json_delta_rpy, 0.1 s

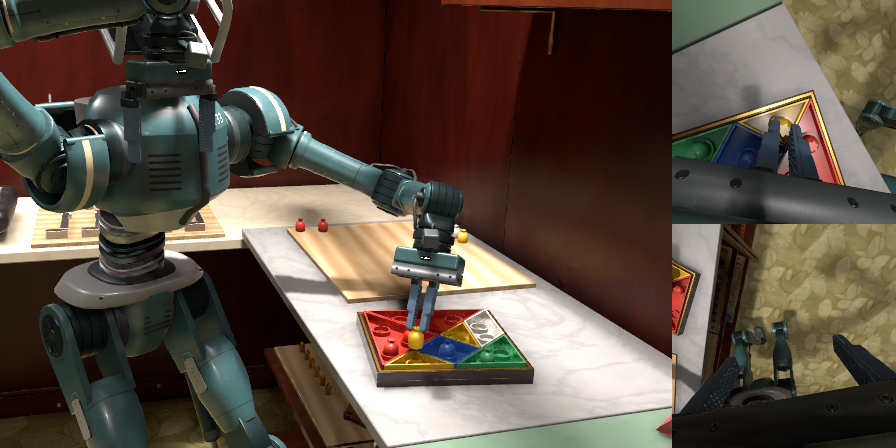R 355 -217 399, 0 0 -100, 0 -100 0, 110. L 542 129 92, 13 -41 -90, -96 -29 0, 11. Base. Camera 1242 -884 600, -63 73 -27, 75 66 3

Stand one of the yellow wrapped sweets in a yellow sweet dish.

{"left": {"position": {"x": 0.4, "y": -0.4, "z": -4.4}, "grip": 0.00}}
